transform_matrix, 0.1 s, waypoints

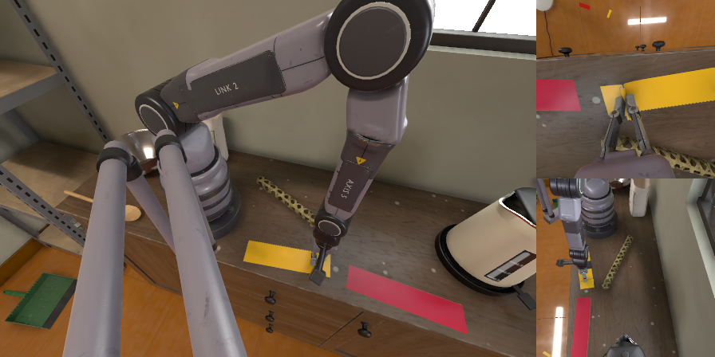R 211 -268 25, 0 0 -100, -87 49 0, 3. Camera 12 -427 566, 27 62 -73, 92 -40 0
matrix: -0.486 -0.874 -0.001 0.211 -0.874 0.486 0.001 -0.268 0.000 0.001 -1.000 0.025; gripper: 0.003

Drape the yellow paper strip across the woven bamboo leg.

matrix: -0.485 -0.874 0.007 0.210 -0.874 0.485 -0.001 -0.268 -0.003 -0.006 -1.000 0.059; gripper: 0.004
